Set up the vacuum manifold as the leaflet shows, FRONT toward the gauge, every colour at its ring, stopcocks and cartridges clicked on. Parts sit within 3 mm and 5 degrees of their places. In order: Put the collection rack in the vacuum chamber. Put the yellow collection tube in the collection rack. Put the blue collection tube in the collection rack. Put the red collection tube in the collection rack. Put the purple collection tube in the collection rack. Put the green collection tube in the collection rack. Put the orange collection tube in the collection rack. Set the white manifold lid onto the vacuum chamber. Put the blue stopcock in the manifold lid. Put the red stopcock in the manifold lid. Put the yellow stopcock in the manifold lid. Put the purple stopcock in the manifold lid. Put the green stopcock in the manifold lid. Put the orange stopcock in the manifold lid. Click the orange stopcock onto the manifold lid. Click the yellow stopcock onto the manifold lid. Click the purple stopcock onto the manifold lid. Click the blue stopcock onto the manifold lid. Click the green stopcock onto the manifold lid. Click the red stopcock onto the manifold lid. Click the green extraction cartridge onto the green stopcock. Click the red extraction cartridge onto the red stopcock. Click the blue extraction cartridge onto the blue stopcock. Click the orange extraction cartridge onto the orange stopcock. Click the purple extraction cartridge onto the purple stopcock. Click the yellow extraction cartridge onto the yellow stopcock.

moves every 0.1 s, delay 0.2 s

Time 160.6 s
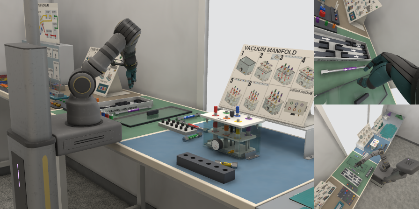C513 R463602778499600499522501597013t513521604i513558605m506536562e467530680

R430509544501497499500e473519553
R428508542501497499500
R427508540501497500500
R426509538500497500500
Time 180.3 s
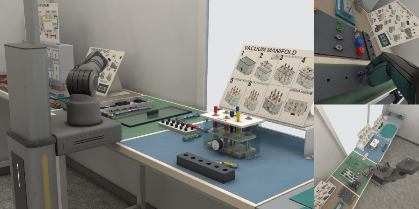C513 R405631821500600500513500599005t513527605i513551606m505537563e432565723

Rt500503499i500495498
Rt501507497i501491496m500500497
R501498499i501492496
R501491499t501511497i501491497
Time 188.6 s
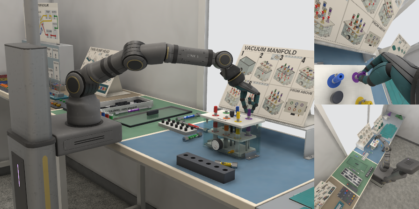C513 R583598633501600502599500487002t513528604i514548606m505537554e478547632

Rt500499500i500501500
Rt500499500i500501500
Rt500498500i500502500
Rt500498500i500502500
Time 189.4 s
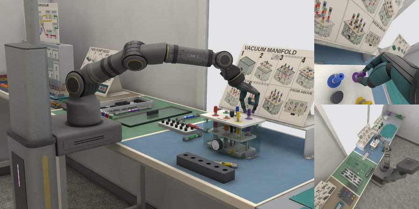C513 R583598633501600502599500487011t513522605i513555606m505538556e478547632

R500498501m500498504
R500490500m500499503
R500480502t500498500i500501500m500500502
R497471508499499500500
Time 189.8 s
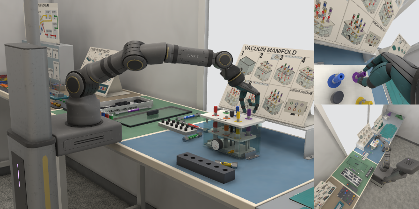C513 R583597633501600502599500487011t513523605i513556606m505536561e478547632

R493468518500497500500
R486474536500494500500
R480484551500492500500e485476504
R473496564500490500500
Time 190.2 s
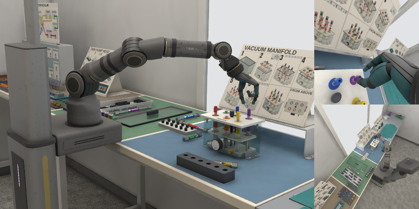C513 R581588639501600501599499490013t512521605i513557606m505537562e476542634

R469503570500488500500
R465507573500487500500
R463509574500487501500
R461509573500487501500e487482515
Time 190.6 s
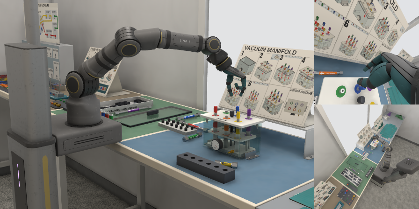C513 R572587662501600501600499503013t512521605i513557606m505537562e470533637

R460509571500487501500e489485516
R459509570500487500500e490486517
R457509569500487500500e491486519
R455509568500487500500e491488520
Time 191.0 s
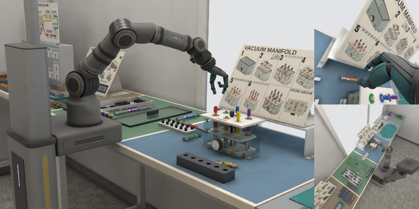C513 R559591687501600501598499518013t512521605i513557606m505537562e466527643

R453509567500487501500
R451509565500487501500
R450509564500487501500
R448509563500487500500e494494521
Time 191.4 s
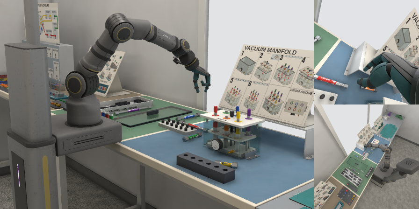C513 R543594710500600500594500533013t512521605i513557606m505537562e463522650

R447509562500487500500
R446508560501486500500
R444508559500486500500
R442509557500487501500
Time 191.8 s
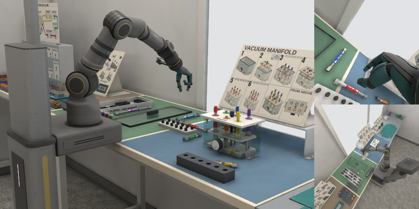C513 R526597732501600500588499548013t512521605i513557606m505537562e461521658

R441509555500487501500e500502525
R440509554500487501500e501504525
R438508552501487500500e502506527
R437509551500487500500
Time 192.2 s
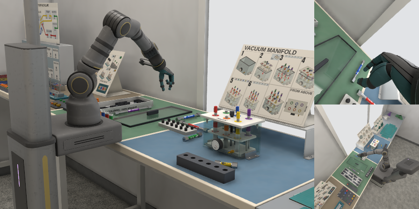C513 R506600752500600500579500561013t512521605i513557606m505537562e461521667

R435508550500487500500
R435509548500487500500
R434509546501487500500
R433509544501488500500e496515536
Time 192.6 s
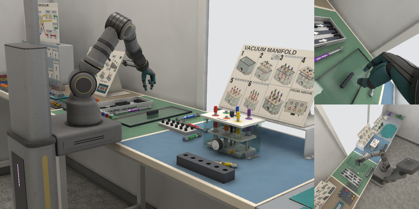C513 R484603770500600500569500572013t512521605i513557606m505537562e461524678

R431508543500488500500e495518537
R431508541500488500500
R430508540500487500500
R429508538501488501500
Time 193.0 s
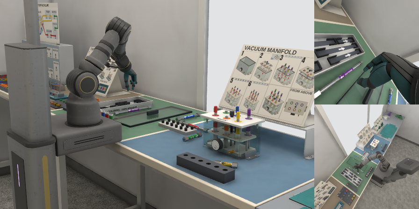C513 R461606786501600499558500582013t512521605i513557606m505537562e459529691

R429508536501488501500
R434508533501489500500e479524535
R442507528500490500500
R456505520500493500500
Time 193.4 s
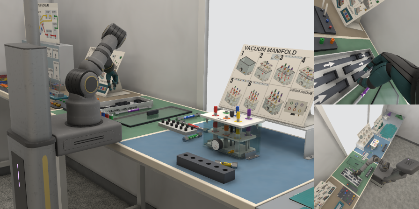C513 R437609799500600500546500589013t512521605i513557606m505537562e453537704

R469503513500495500500
R484501506501497500500
R494500503
hold
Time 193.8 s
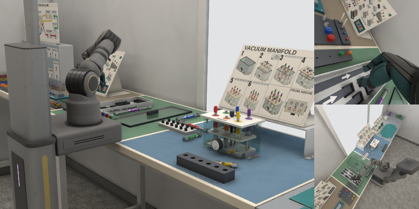C513 R425611805501600499539500592013t512521605i513557606m505537562e447542711

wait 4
R501499498
hold
R502499498
hold
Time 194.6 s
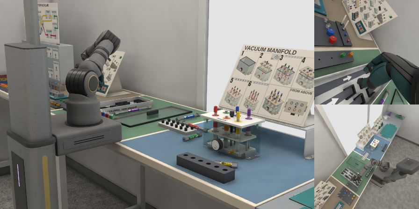C513 R424611806501600500539500592013t512521605i513557606m505537562e447542711

hold
hold
B500501500
B501510500
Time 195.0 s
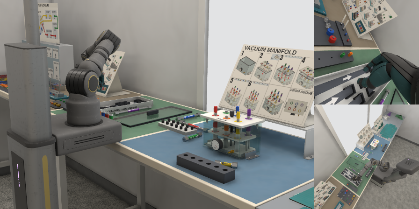C513 R424611805501600500539500592013t512521605i513557606m505537562e447542711

B504524501
B506539502
B507546502
B507545501
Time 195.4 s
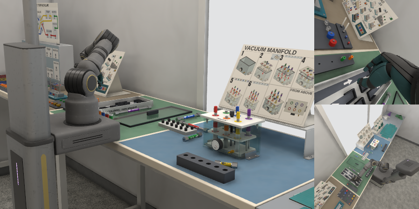C513 R420611813500600500539500592013t512521605i513557606m505537562e443542719

B505535501
B503519501
hold
hold
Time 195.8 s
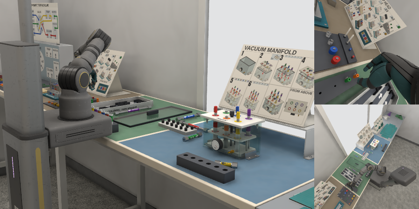C513 R411611828501600500538500592013t512521605i513557606m505537562e435542732

hold
hold
hold
hold
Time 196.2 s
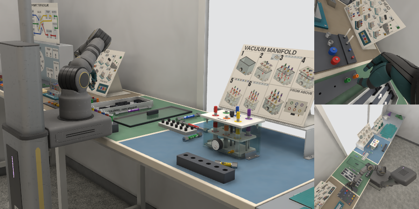C513 R412611827501600500538500592013t512521605i513557606m505537562e435542732

R501501499
R501508499
R500516499
R500526499
R500532499500500501500
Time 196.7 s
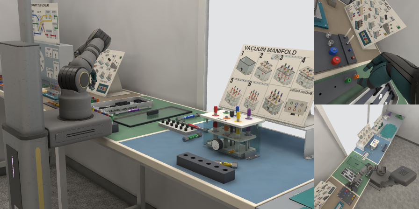C513 R412612827501600500538500592013t512521605i513557606m505537562e435543733

R501535499
R500533499
R501528499
R501522499
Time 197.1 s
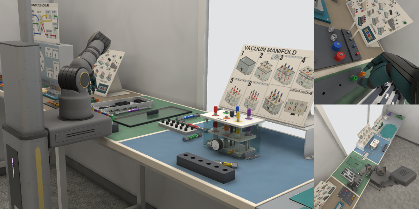C513 R412623827500600500538500592013t512521605i513557606m505537562e435547736

R501513499
hold
hold
Rt500504500i500495500
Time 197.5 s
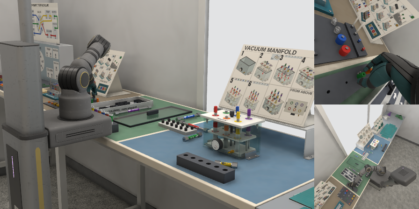C513 R412630827500600500538500592013t512521605i513557606m505537562e434549737

Rt500506500i500493500
Ri500493500
Rt500505500i500493500
Rt500505500i501493500
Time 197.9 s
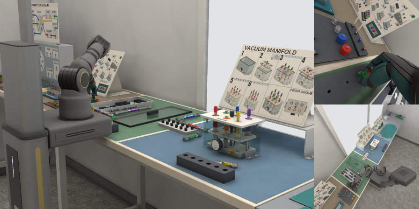C513 R412631827500600500538500592007t513525605i513552606m505537562e434549737

Rt500505500
Rt500504499i501494498
Rt501507497i502490496m500500497
R500499499
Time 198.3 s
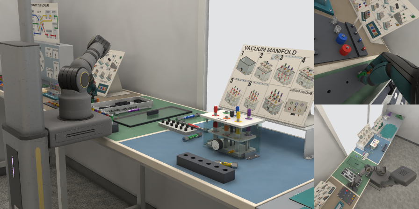C513 R412630827500600500538500592003t512528605i513549607m505537562e434549737

R500491499i501492497
R500483499m500500497
R501479499e504493495
R501480500
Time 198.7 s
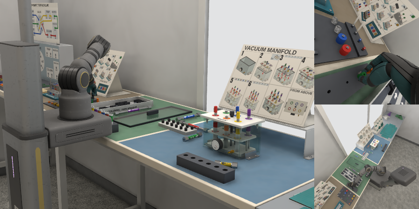C513 R412629827500600500538500592002t513527604i514547606m505537559e434548736

R501486500m500500497
hold
hold
hold
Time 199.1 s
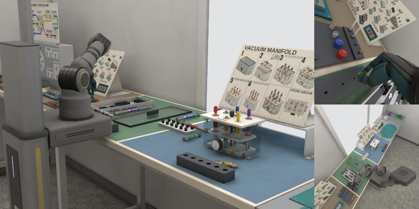C513 R412623827500600500538500592002t513527604i513547606m505537556e435546735

hold
R502489499
R505478497500501500500
R515466493500502500500
R527460487500504500500
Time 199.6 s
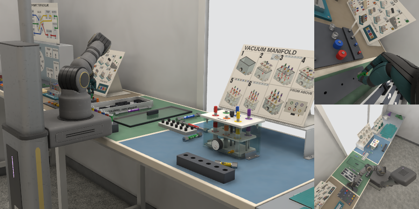C513 R412622827500600500538500592002t513527604i513547606m505537555e435545734

R544462479500507500500
R558468472500510500500e523472465
R568478466500511500500e524474461
R572485463500512500500e522476460
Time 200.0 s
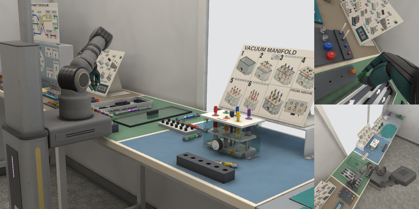C513 R422609822500600500543500590002t513527604i513547606m505537555e440535725

R572489460500513500500e517478459
R572490458500513500500
R571491456499513500500
R570491455499513500500
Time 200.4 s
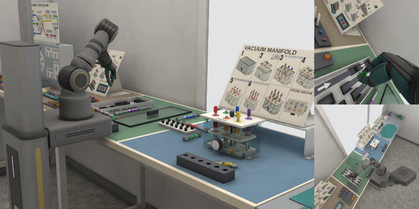C513 R446604809500600501556499583002t513527604i513547606m505537555e447527711

R569491453499513500500
R568491452500513500500e502487464
R567491450500513500500e501490465
R566491448500513500500e500492468
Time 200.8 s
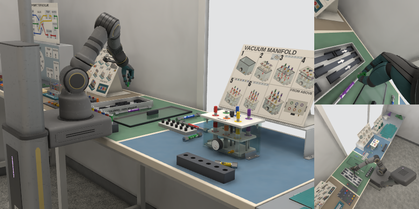C513 R469601793500600501568500573002t513527604i513547606m505537555e447522698

R564491447500514500500e498493470
R562490446500514500500e498494472
R561491444500514500500e498496474
R560491442500513500500e499497475
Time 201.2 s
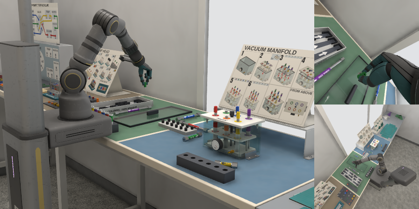C513 R491598775500600501579499562002t513527604i513547606m505537555e447519687

R558491440500513500500e500499476
R556490439500513500500e502501476
R554491438500514500500e503503477
R553491437500514500500e504504478
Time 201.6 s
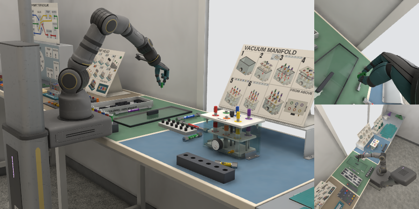C513 R511595754500600502587500548002t513527604i513547606m505537555e447519678

R551491435499514500500e505505478
R550491433499514499500e506507478
R548491432500513499500
R546491431500513500500
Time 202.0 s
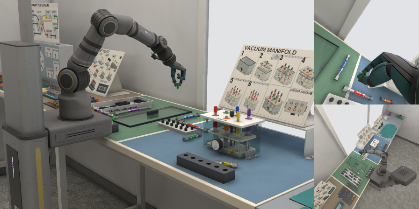C513 R528591732500600502594500534002t513527604i513547606m505537555e448521670

R544491430500513500500
R542491429500514500500
R540491428500514499500e511514480
R538491427500513500500
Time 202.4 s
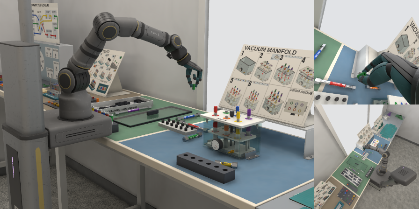C513 R544588708500600502598500518002t513527604i513547606m505537555e451524663

R537491426500513500500
R535492426500513500500
R532495428499513499500
R529500432499512499500
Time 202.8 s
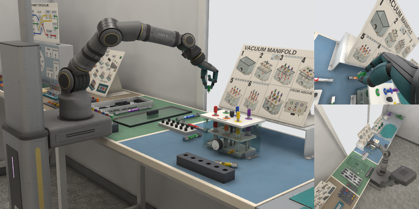C513 R556585682500600502600500503002t513527604i513547606m505537555e456531657

R522511444499510499500
R516522459500507500500e511522489
R509527477
R504525489
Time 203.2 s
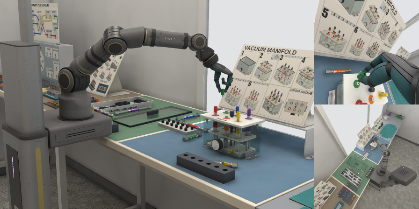C513 R565587660501600502599499489002t513527604i513547606m505537555e461538653

R501516498t502507498i501493498m500501499
hold
hold
hold
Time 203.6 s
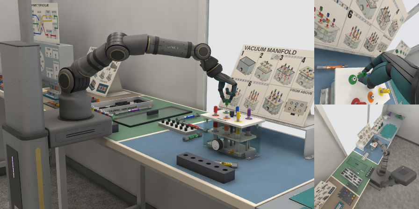C513 R566594656501600502599500487003t513527604i513548606m505537555e462541651

R500500501
hold
hold
hold
R500500501
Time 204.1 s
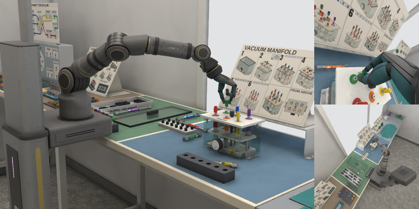C513 R566595656501600502599499487003t514527604i513548606m505538554e462541651

R499500502
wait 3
R501501500499500499500
R501503499
R500504500499500499500
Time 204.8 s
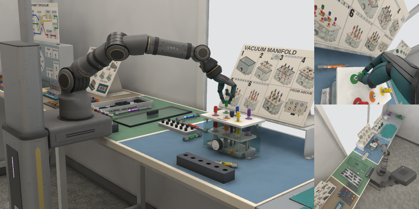C513 R566595656501600502599499487003t514527604i513548606m505538554e461540651

R500504500499500499500
R500503500
R500504500t499507498
R500505500
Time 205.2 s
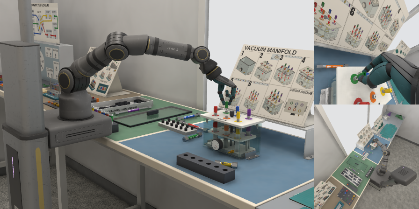C513 R566596656502600501599498487003t514527604i513548606m505538554e461540651

R500506500
R500505501
hold
hold
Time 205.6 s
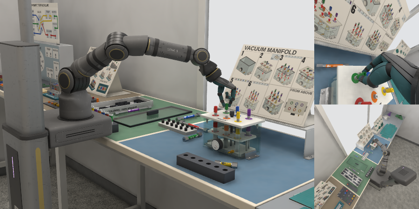C513 R566598656502600500599498487003t513528604i513548606m505538554e461540651

hold
Rt501505499i501494498
Rt500502500i500498500
Rt500499500i500501500
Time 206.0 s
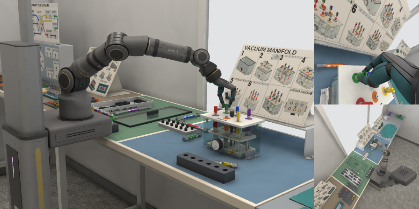C513 R566598656502600500599498487003t512527604i513548606m505538554e461540651

Rt500499500i500501500
Rt500498500i500502500
Rt500498500i500503500
Rt500495499i499507499m500500501
Rt500496500m500499504
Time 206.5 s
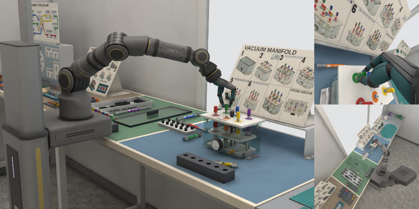C513 R566598656502600501599498487006t512525605i513550606m505538554e461540651

Rt500498500m500500504
Rt501501500m500499505
R500498500m500500504
R500489500i500499500m500499503
